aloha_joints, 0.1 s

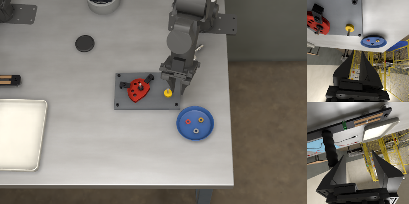R joints -20 -49 148 32 64 -13, 289 -316 115, 79 17 -59, -13 99 10, 75. L joints 12 -30 144 25 91 0, 321 246 79, 66 -13 -74, 19 98 0, 22. Camera 897 286 1273, -41 -8 -91, -9 100 -5
[0.209, -0.528, 2.508, 0.430, 1.581, 0.008, 0.29, -0.355, -0.850, 2.580, 0.556, 1.124, -0.231, 1.00]

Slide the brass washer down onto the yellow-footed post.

[0.095, -0.509, 2.508, 0.410, 1.582, 0.008, 0.29, -0.355, -0.850, 2.580, 0.556, 1.124, -0.231, 1.00]
